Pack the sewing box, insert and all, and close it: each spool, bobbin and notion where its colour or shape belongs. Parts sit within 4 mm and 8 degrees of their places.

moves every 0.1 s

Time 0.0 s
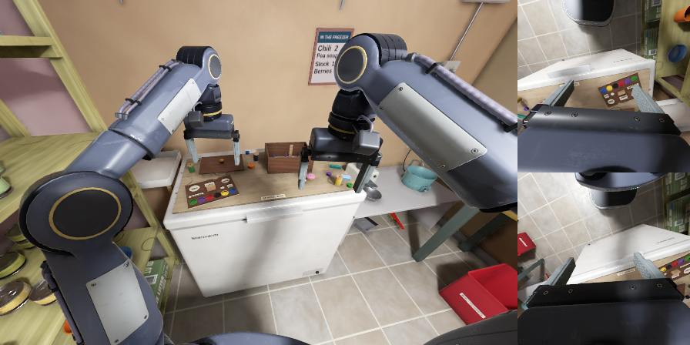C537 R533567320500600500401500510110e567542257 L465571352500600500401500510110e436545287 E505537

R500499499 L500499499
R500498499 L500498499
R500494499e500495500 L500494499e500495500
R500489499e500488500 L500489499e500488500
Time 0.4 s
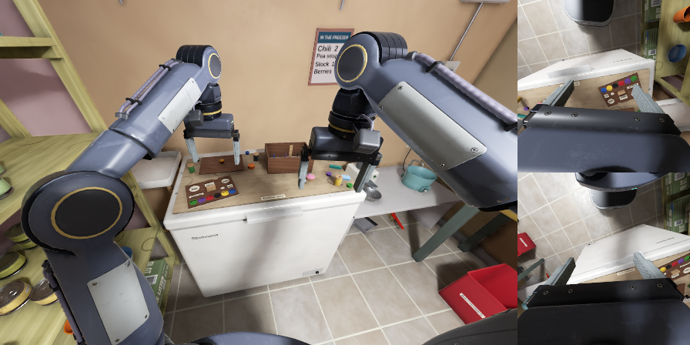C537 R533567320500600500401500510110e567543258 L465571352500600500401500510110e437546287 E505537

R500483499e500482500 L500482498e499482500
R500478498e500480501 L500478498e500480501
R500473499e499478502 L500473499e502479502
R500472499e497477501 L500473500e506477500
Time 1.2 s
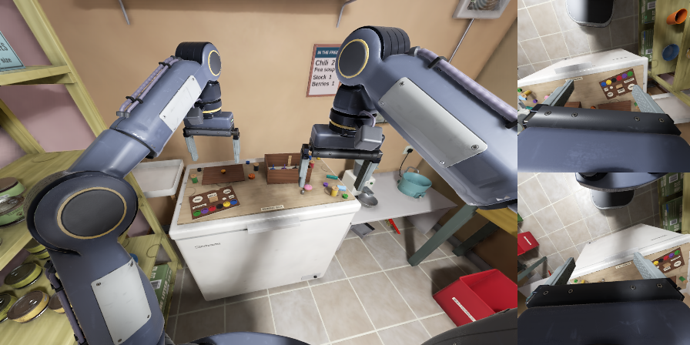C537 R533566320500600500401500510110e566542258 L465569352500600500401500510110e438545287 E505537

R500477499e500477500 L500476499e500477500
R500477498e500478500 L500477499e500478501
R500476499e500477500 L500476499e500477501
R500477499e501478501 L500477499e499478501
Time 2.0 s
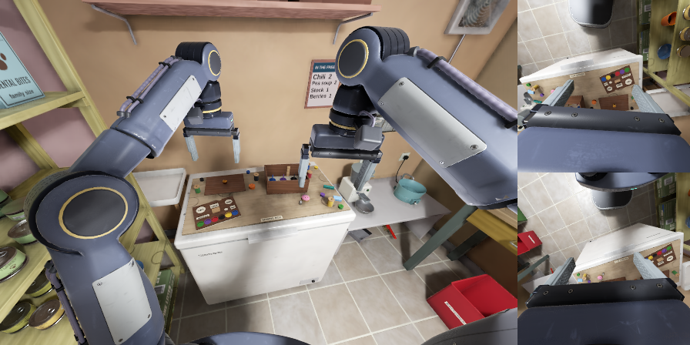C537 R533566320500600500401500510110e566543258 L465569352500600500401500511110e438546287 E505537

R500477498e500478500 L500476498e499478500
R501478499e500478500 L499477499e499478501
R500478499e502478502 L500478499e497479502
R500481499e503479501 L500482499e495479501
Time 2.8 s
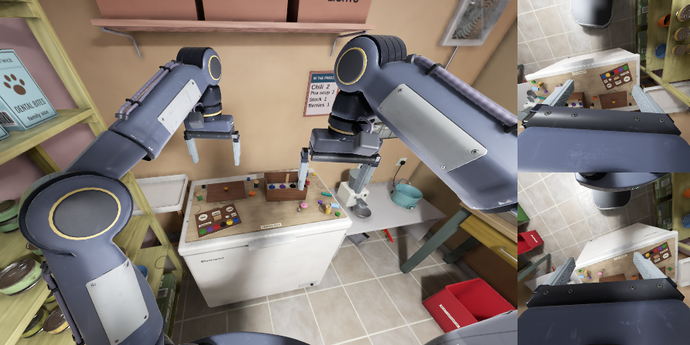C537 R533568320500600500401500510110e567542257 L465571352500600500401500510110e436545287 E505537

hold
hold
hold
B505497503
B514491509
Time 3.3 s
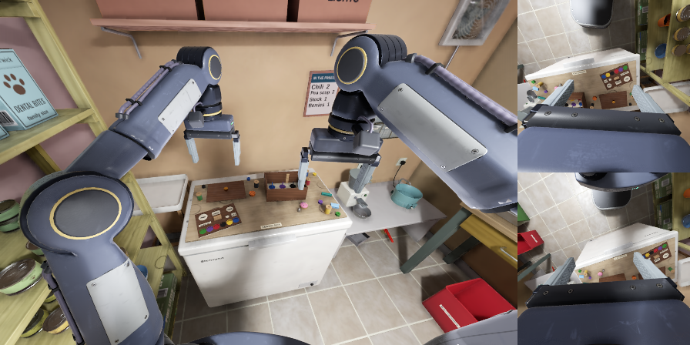C537 R533568320500600500401500510110e568542258 L465571352500600500401500510110e437545287 E505537

B525484516
B535478522
B544474527
B550470531
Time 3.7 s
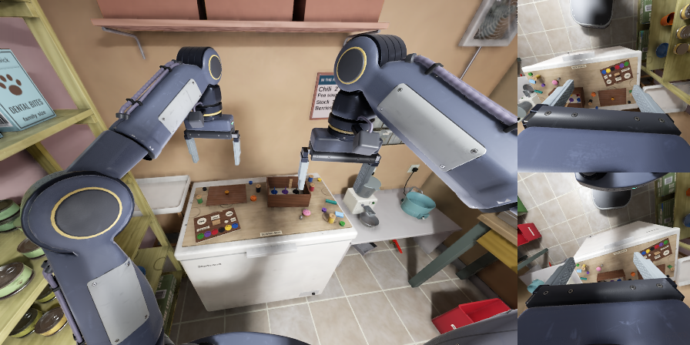C536 R533568320500600500401500510110e567542258 L465571353500600500401500510110e437545288 E505537

B555467534
L500499499 B557466535
B558466536
B559465537
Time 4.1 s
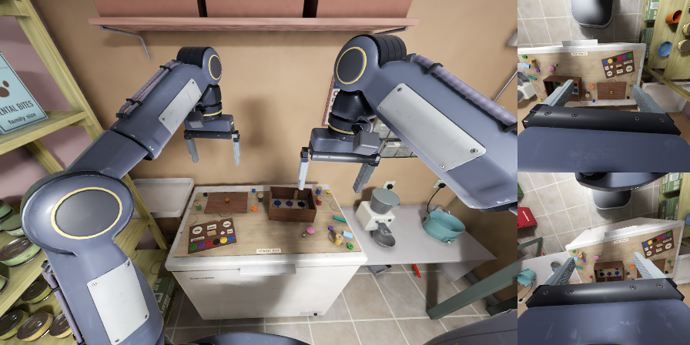C536 R533568320500600500401500510110e567542258 L465571353500600500401500510110e437545287 E505537

B555467534
B549470530
B542475526
B534480522
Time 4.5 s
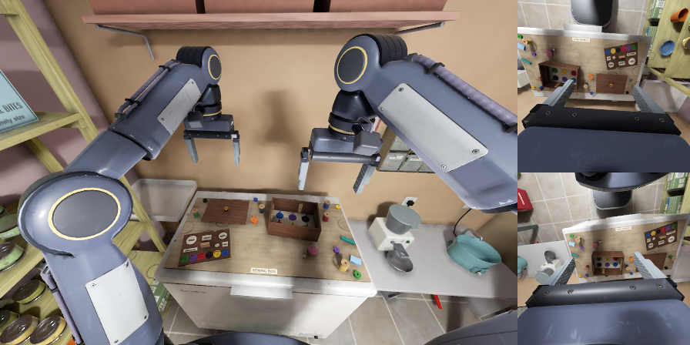C537 R533568319500600500401500510110e567542257 L464571352500600500401500510110e436545286 E505537

B524485516
B514491509
hold
hold
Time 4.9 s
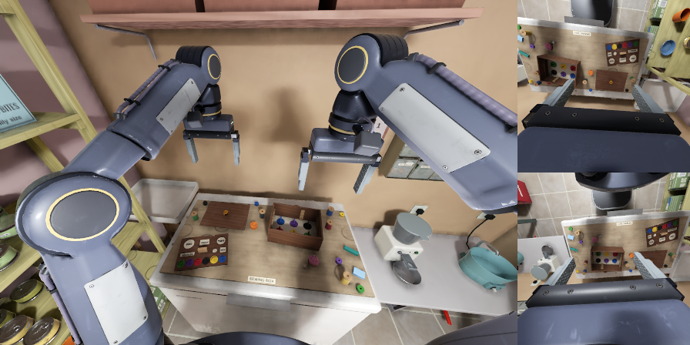C537 R533568319500600500401500510110e567542256 L464571352500600500401500510110e436545286 E505537

R498499499
hold
hold
hold
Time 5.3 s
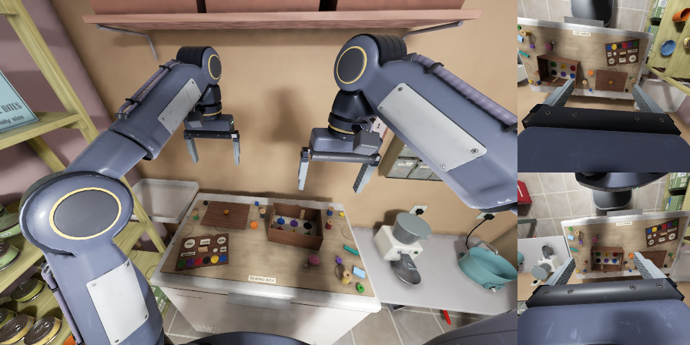C537 R533567320500600500401500510110e567542258 L465571352500600500401500510110e437545287 E505537

hold
hold
E499507
E495527
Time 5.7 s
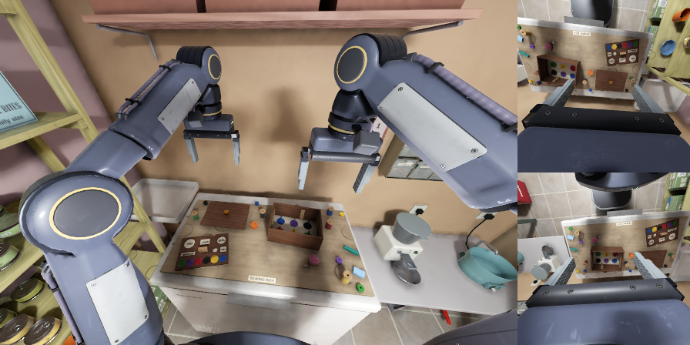C537 R533567320500600500401500510110e567542258 L465571352500600500401500510110e437545287 E505537

E489551
E486566
E488559
hold
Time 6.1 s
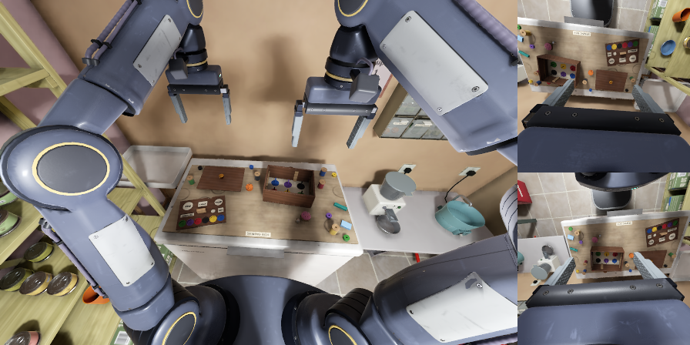C549 R529562323500600500400500506110e566537263 L459566353500600500400500506110e434540286 E503550

hold
hold
hold
hold
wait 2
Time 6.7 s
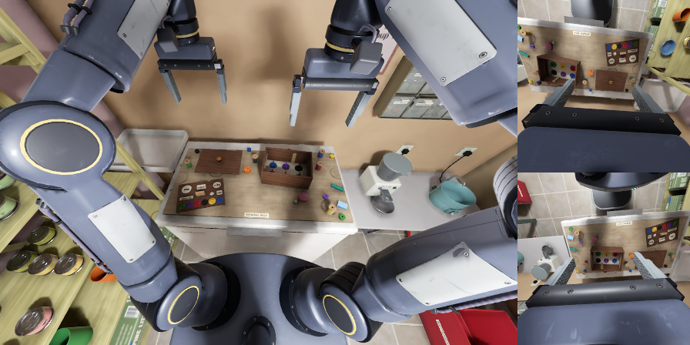C553 R528561324500600500400500504110e565535264 L457565353500600500400500504110e433539286 E502553

R505506497 L496506502500500500460
R511515494 L491515506501501500460
R521527489 L483528511501501500460
R529536486 L477537515502501500500
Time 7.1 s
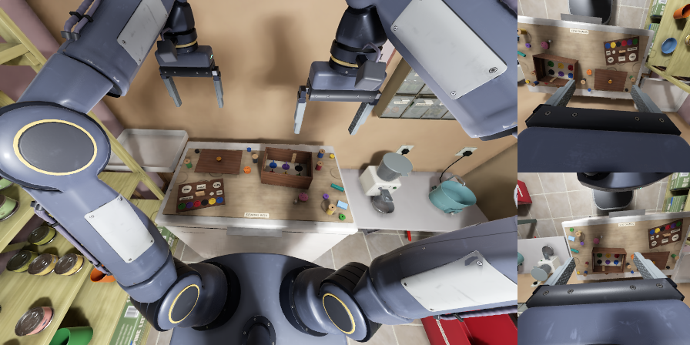C553 R532567322500600500400500504110e569536259 L454571356500600500400500505097e431539285 E502553

R534542484 L473544518502501500460
R535545484 L472546519503502500460
R533544484 L473546519503502500474
R533546484 L472546520
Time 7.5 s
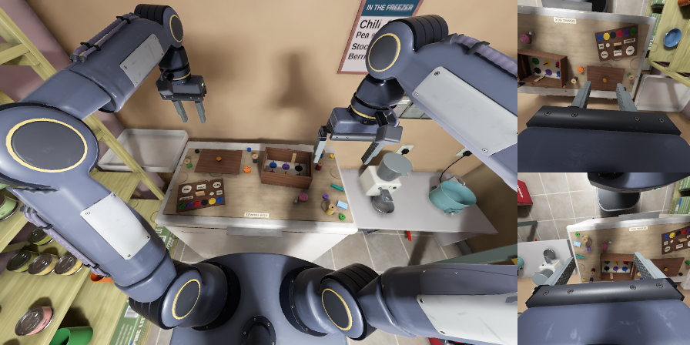C553 R546586316500600500400500504110e575537244 L443590364500600503400500508043e426540286 E502553

R531546485 L473546520502501500500
R531547486 L473546520502502500500
R530547486 L473546518503502499500
R529546486 L474546518
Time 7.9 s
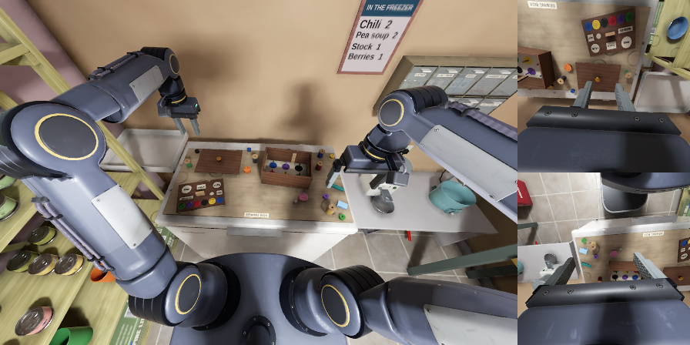C553 R559606311500600500400500504110e576539235 L432609373501600506400500510043e423544291 E502553

R527544487 L474548517503501500500
R525539488 L475549517
R518527491 L475548517502501500500
R511516494 L476548517502502500500
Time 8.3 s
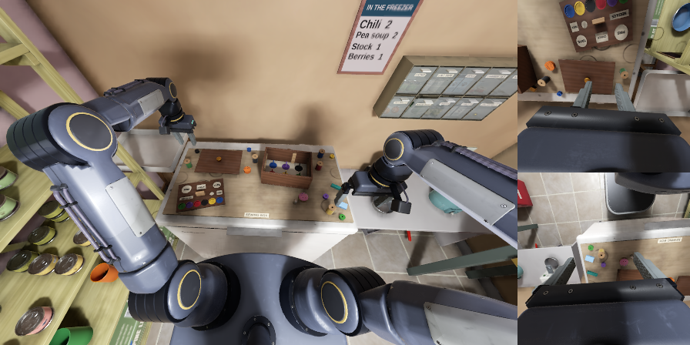C553 R568622306500600500400500504110e575539232 L421629380501600508401500511043e420550300 E502553

R505507497 L475549517503502500500
L476548517
L475549517502501500500
L476548517502501500500
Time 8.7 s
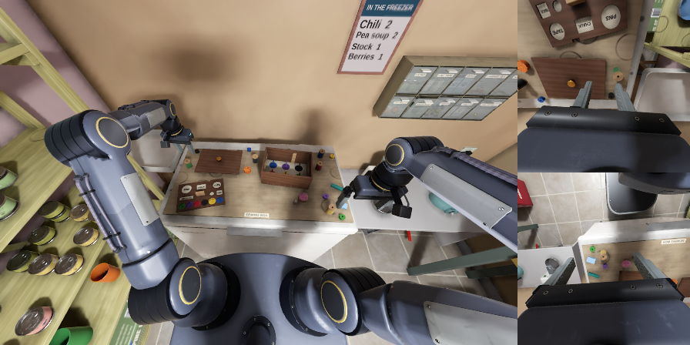C553 R570624305500600500400500504110e575539232 L411650388502599511401500513043e416560310 E502553

L478544516503501500500
L482538514
L487527510502501500500
L492517505
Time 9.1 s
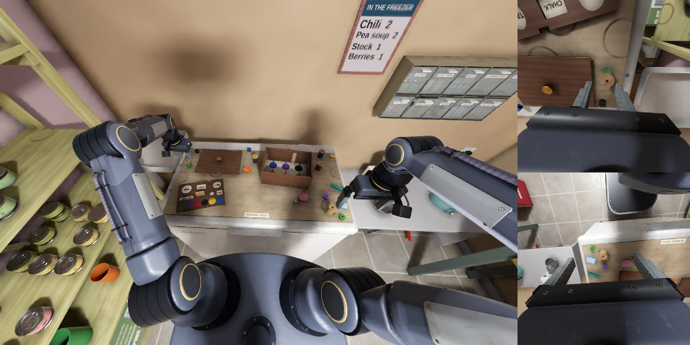C553 R570624305500600500400500504110e575539231 L403666394502599513401500515043e412571317 E502553

L496507502
hold
hold
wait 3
L500498498
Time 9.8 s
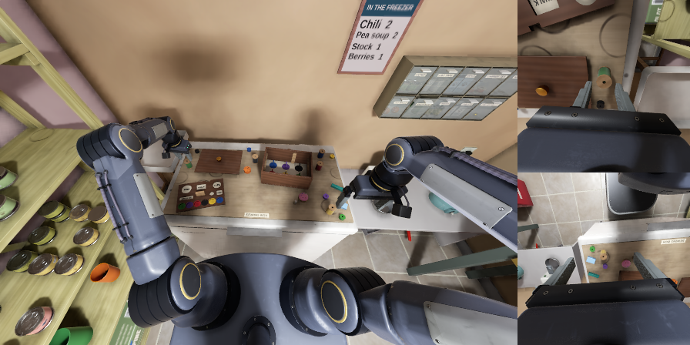C553 R570624305500600500400500504110e575539232 L402668394502599514401500515043e411573318 E502553

R500499498
hold
hold
hold
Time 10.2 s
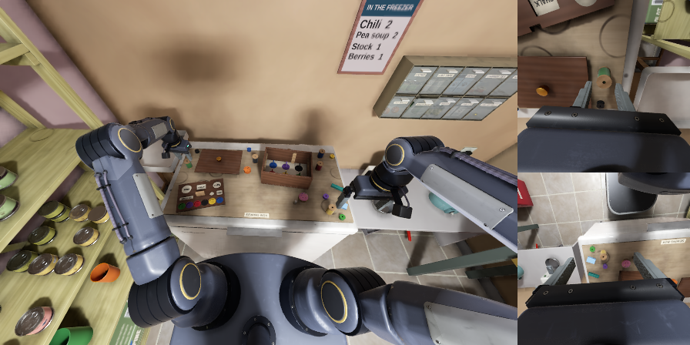C553 R570623305500600500400500504110e575539231 L402668394502599514401500515043e411573318 E502553

L500506499
L500513499
L500518499
L500517499
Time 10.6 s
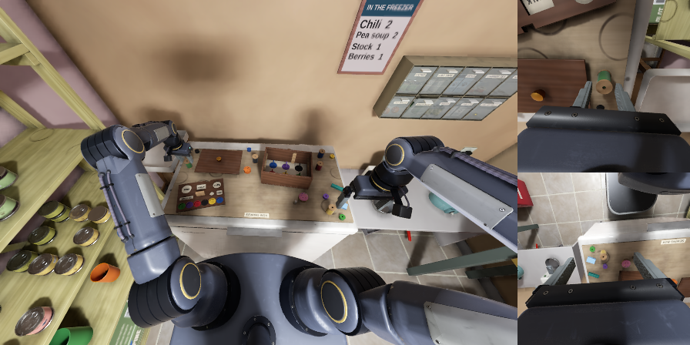C553 R570623305500600500400500504110e575539231 L402674394502599514401500515043e411575319 E502553

L500513499
L500509499
hold
hold
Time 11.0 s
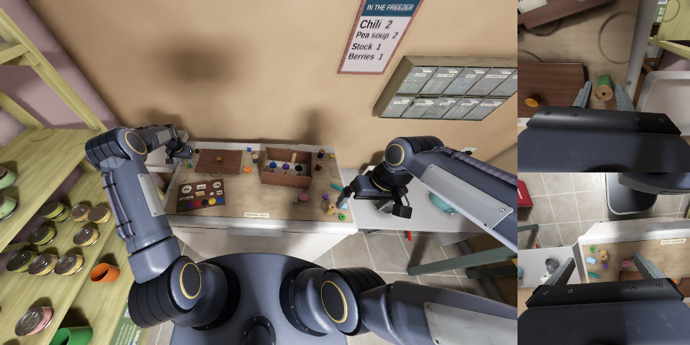C553 R570623305500600500400500504110e575539231 L402677394502599514401500515043e411577320 E502553

L500499499
L500499499500501500484
hold
hold
hold
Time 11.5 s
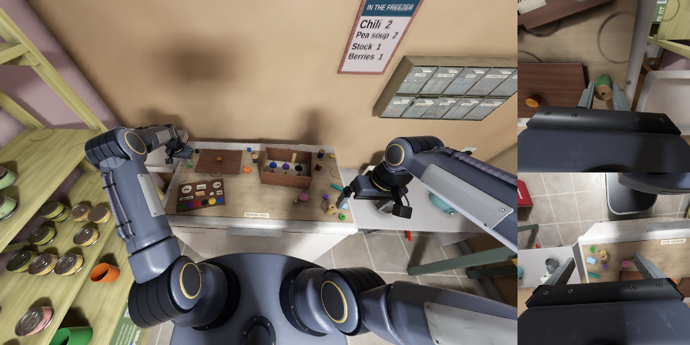C553 R570623305500600500400500504110e575539231 L402677394502599514401500516031e411577320 E502553

hold
hold
L501495499
L502488499
L510482498
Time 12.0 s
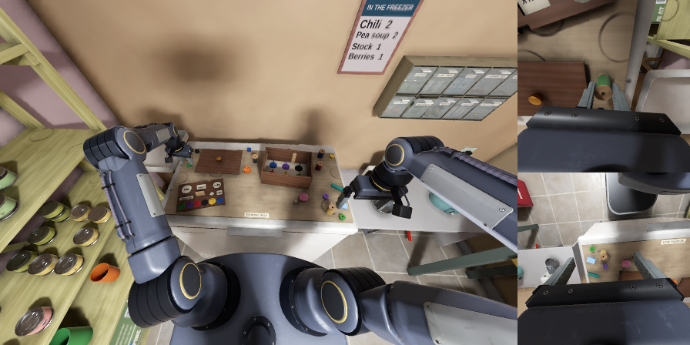C553 R570623305500600500400500504110e575539231 L403674394502599514401500516031e411576320 E502553

L523479496500502500500
L538480494500504500500
R501500499 L548483493500505500500
L552486492500506500500
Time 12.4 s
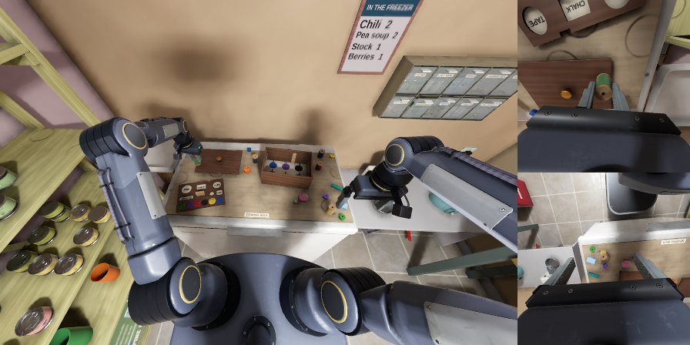C553 R570623305500600500400500504110e575539231 L416668392503599514402500520031e417568317 E502553

L554486492500506500500
L555485492500506499500
L555486492500506499500
L553487492500506500500
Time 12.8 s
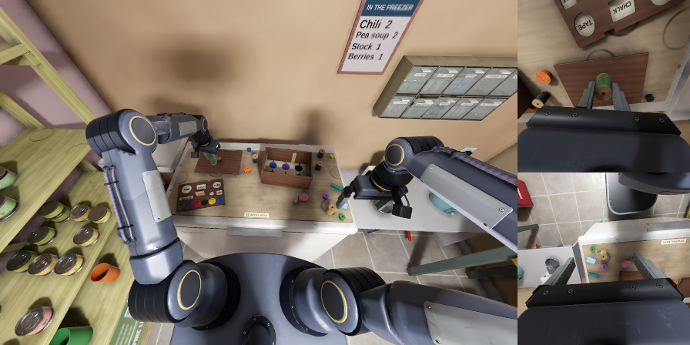C553 R570623305500600500400500504110e575539231 L438662389504599513404500529031e426562316 E502553

L554486492500506500500
L554486492500506500500
L553486492500505500500
L553487491500505500500
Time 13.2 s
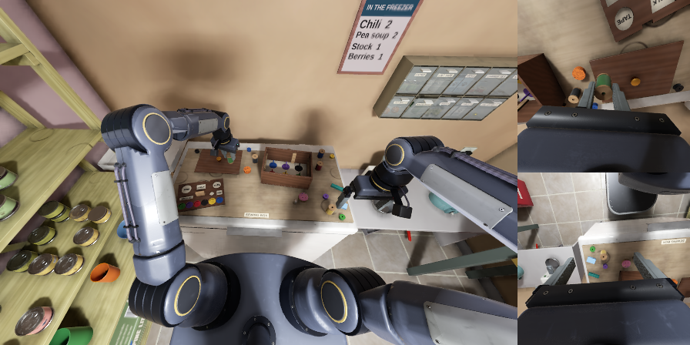C553 R570623305500600500400500504110e575539231 L463656386505599513407500537031e436559315 E502553

L553487492500506499500
L553487492500506499500
L554487492500506499500
L554488492500506500500
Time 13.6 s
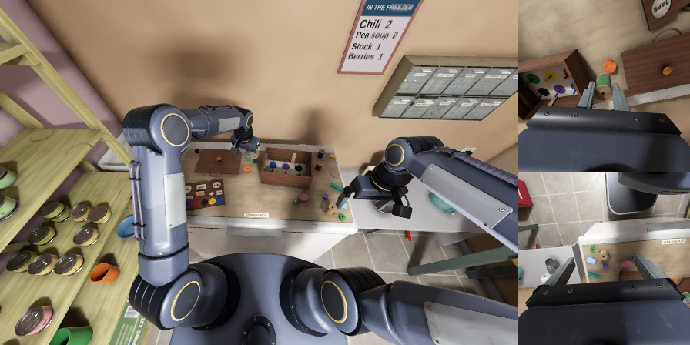C553 R570624305500600500400500504110e574539231 L485651383507599512411500545031e446557314 E502553

L554490492500506500500
L555493491500506500500
L554497492500506500500
L555499492500506500500
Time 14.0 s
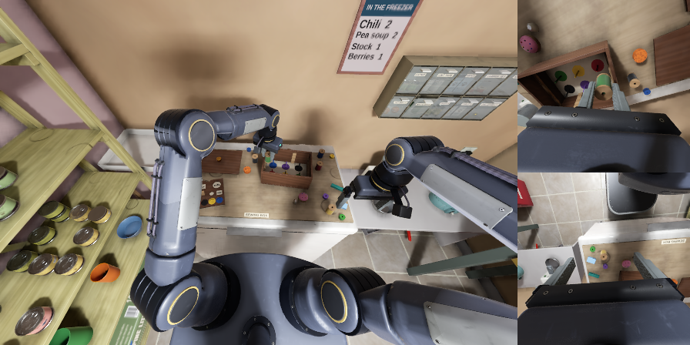C553 R570624305500600500400500504110e574539232 L508649379507599511415500553031e458560315 E502553

L554501492500506499500
L555501491501506499500
L555501491501506500500
L551500492500505500500
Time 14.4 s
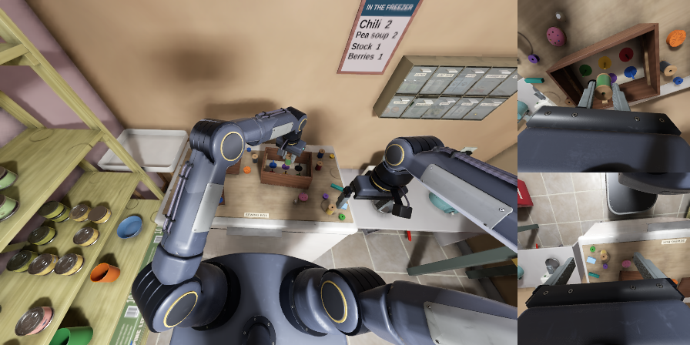C553 R570624305500600500400500504110e574539231 L531650376508599511420500560031e472567316 E502553

L545501493500505499500
L536500495500504499500
L523500496
L513499497500501500500
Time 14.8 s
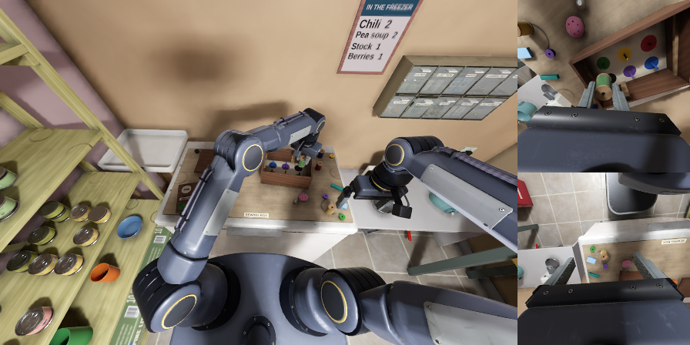C553 R570624305500600500400500504110e574539231 L544650374509599510422500563031e483574316 E502553

hold
hold
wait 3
L498499499
hold
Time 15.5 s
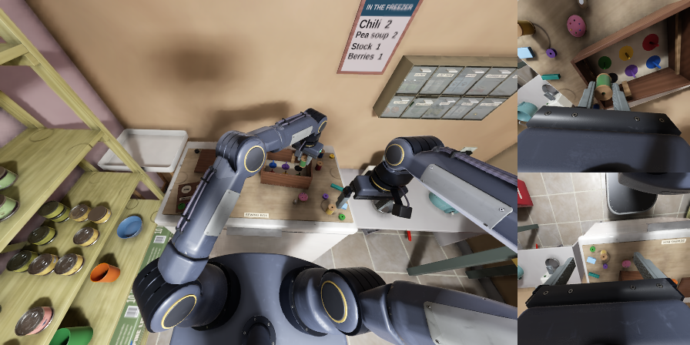C553 R570624305500600500400500504110e574539231 L545650374509599510423500563031e484575316 E502553

hold
hold
L498508500
L498518500
L499528500
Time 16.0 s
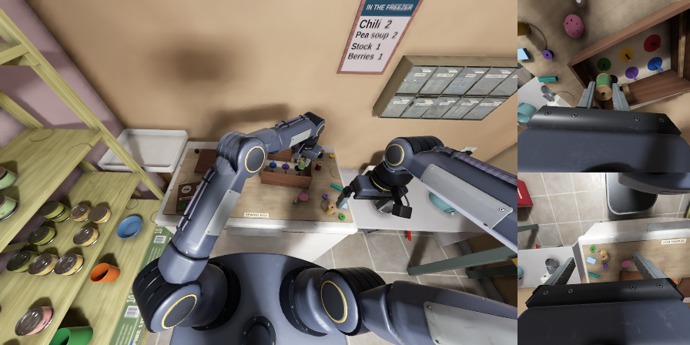C553 R570624305500600500400500504110e574539232 L545655374509599510423500563031e484576316 E502553

L499530500
L499526499
L499518499
L499513499
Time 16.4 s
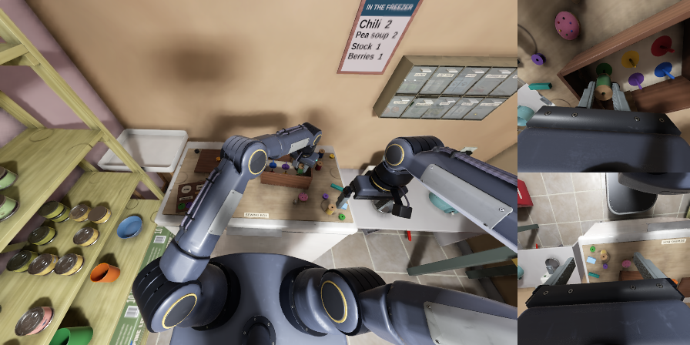C553 R570624305500600500400500504110e574539231 L545665374509599510423500563031e485580318 E502553

L498514499
L498519499
L499523500
L499519499
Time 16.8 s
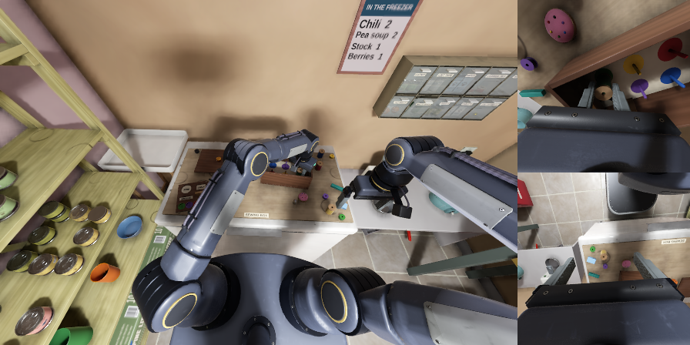C553 R570624305500600500400500504110e574539231 L545674375509599510423500563031e486584319 E502553

L499513499
hold
L499501499
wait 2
L499500499500500500510
L499500499500500500507
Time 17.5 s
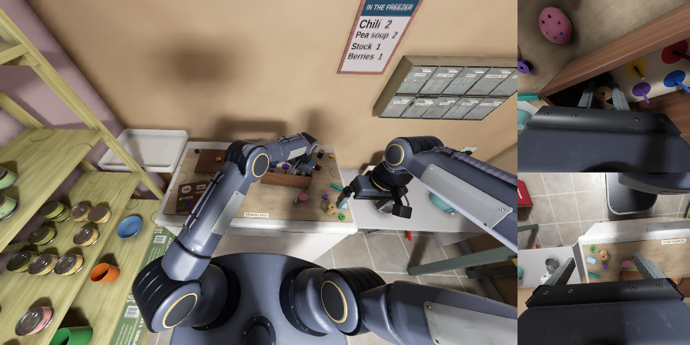C553 R570624305500600500400500504110e574539232 L545676375509599510422500563031e487586320 E502553

hold
hold
hold
hold
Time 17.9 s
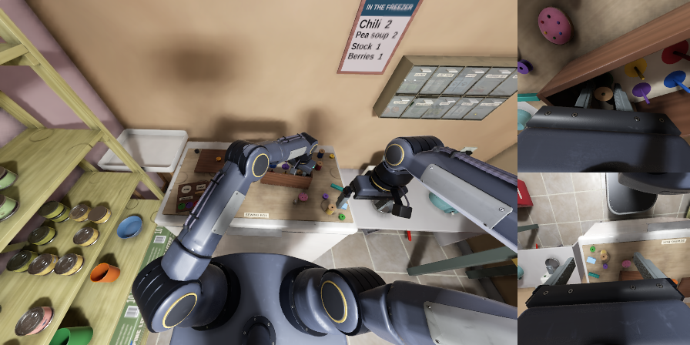C553 R570624305500600500400500504110e574539232 L545676374509599510422500563038e487586320 E502553

L499495499
L499488499
L500475499
L500461499
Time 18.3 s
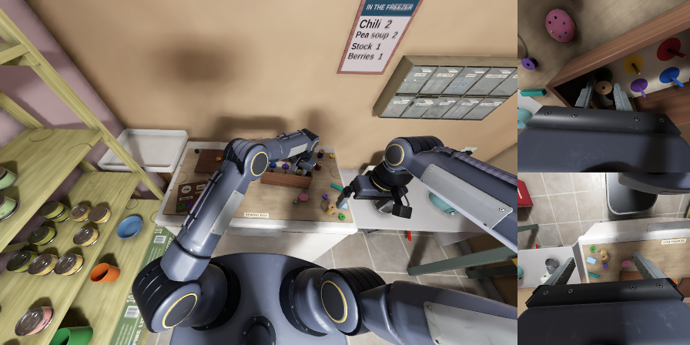C553 R570624305500600500400500504110e574539231 L545669374509599510422500563038e486584319 E502553

L496455501501500499500
L489458504
L477470509501500499504
L464486516502500499500
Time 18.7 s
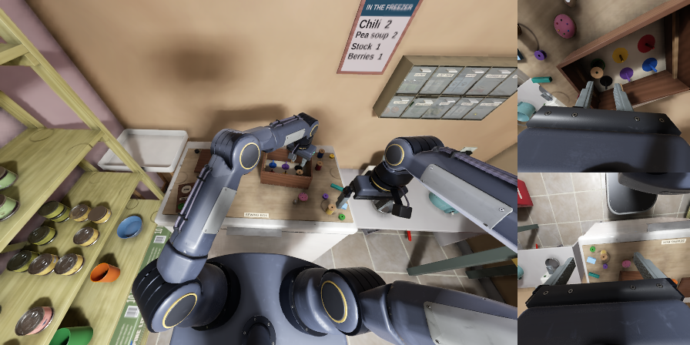C553 R570624305500600500400500504110e574539232 L541655377510599512423500563038e481575317 E502553

L455497521502500499500e467490510
L450500524502500498500
L450499524503500498500
L452500522503500498500
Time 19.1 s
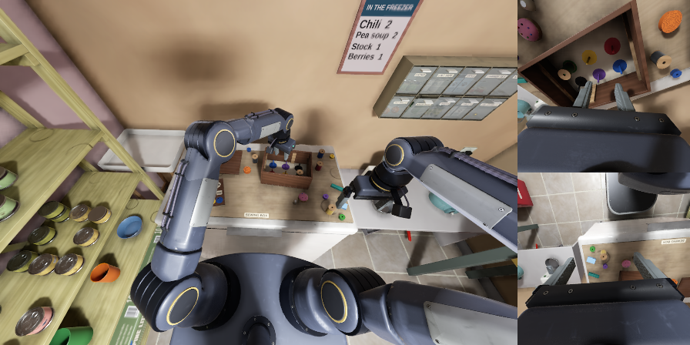C553 R570624305500600500400500504110e574539231 L520655387512598515423500563042e467571321 E502553

L452500523503500498500
L450500524502499498500
L452499522502499498500
L457500520502500499500
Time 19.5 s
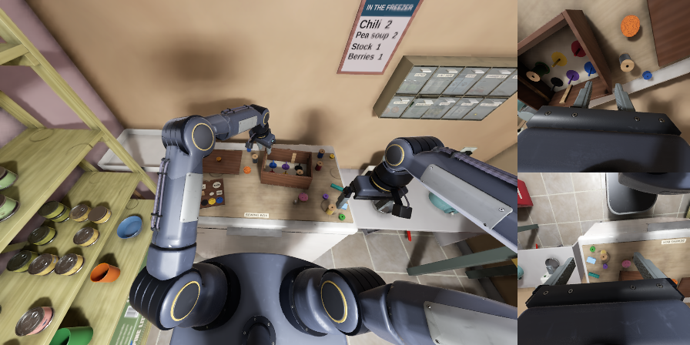C553 R570624305500600500400500504110e574539231 L500655397515597518422500563042e454570323 E502553

L465503516502500499500
L477508510
L485516506501500499500
L491526503
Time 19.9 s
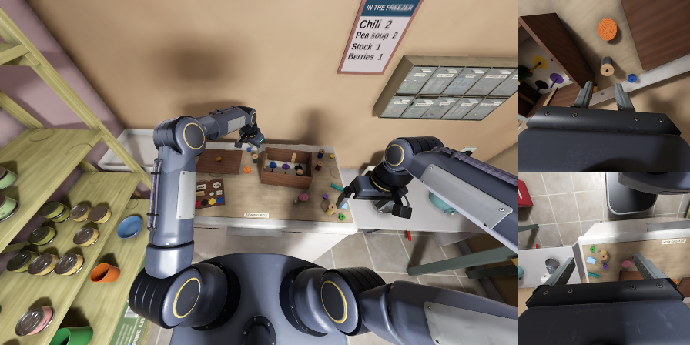C553 R570624305500600500400500504110e574539231 L491660402516597520422500563042e448572326 E502553

L494528502
L496521501
L498511500
L499504499
